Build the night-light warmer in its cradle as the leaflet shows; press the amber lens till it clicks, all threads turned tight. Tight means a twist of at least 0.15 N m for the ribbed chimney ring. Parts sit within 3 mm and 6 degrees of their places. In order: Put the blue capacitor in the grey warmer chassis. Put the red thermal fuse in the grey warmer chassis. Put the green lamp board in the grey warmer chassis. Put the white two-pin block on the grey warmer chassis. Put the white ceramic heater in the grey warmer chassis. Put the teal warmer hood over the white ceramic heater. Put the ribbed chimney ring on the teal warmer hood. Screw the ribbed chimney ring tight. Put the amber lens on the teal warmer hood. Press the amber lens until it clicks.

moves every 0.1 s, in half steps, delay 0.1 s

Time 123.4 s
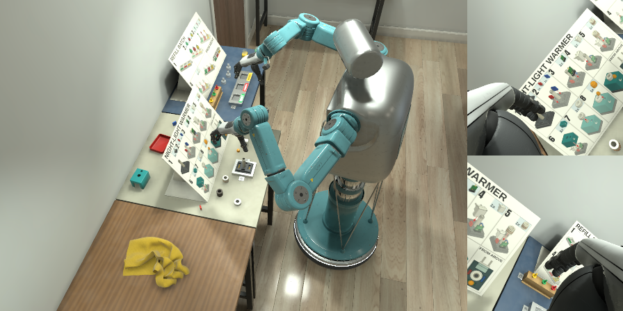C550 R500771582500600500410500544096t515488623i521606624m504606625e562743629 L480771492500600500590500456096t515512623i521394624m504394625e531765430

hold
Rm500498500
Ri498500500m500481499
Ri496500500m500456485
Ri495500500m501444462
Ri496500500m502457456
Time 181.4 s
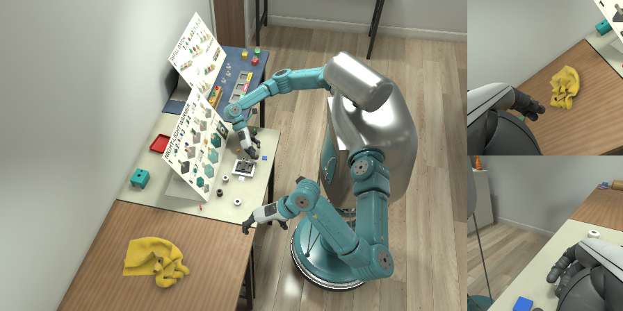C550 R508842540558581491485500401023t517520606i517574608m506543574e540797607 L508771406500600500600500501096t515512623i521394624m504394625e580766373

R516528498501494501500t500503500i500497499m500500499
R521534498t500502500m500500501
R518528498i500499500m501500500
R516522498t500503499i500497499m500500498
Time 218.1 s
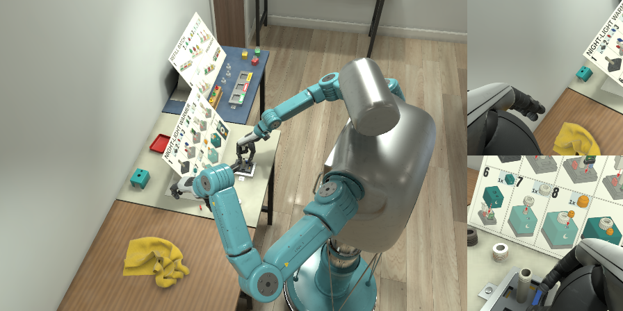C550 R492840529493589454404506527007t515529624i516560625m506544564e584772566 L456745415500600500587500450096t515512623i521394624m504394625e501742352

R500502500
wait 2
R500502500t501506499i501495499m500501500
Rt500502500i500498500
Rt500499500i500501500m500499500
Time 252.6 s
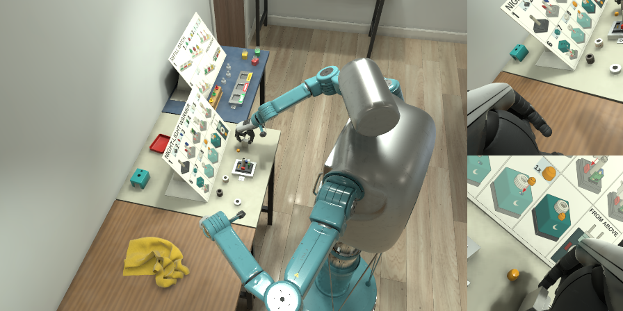C550 R492841559500600500405500530017t515524624i515568626m506544574e581766568 L468802416523597497569481430014t515473625i515433625m506457574e516754343

Rt501504499i501494498
Rt501511497i502489496m500500497
Rt501516496i502484495
Rt501516496m500500497
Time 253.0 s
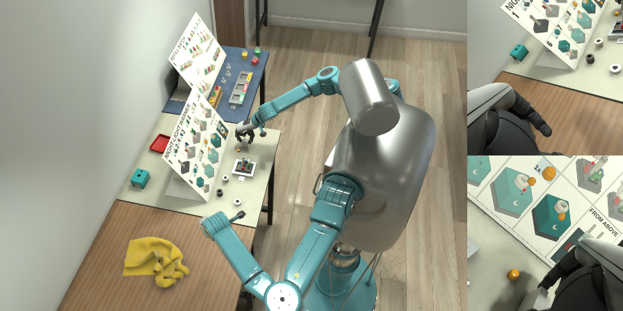C550 R492841559500600500405500530014t515525624i516565625m506544573e581766568 L468802416523597497569481430014t515473625i515433625m506457574e516754343

Rm500500497
Rm500500497
Rm500500497
hold
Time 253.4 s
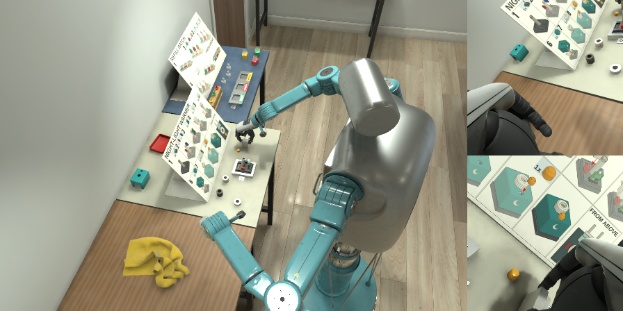C550 R492841559500600500405500530014t515525624i515565625m507544569e581766568 L468802416523597497569481430014t515473625i515433625m506457574e516754343

R500496500m500500497
R500480500500496500500
R499462499501492501500
R497442492500480503500m500500497
R493430482497468503500
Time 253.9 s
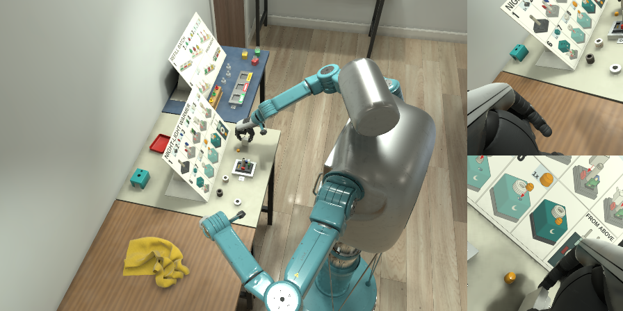C550 R492837558500600500404500527014t515525624i515565625m507544566e582764569 L468802416523597497569481430014t515473625i515433625m506457574e516754343

R488428472497462503500
R485434463497462503500
R484440456499462501500e484460504
R485444455497460500500e480462500
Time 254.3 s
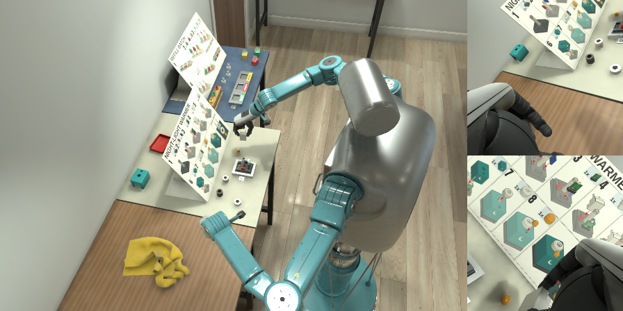C550 R490823553498600499400498503014t515525624i515565625m507544563e582756573 L468802416523597497569481430014t515473625i515433625m506457574e516754343

R484448453496460501500
R484452453497460503500
R487454453499462501500
R488452452500462500500
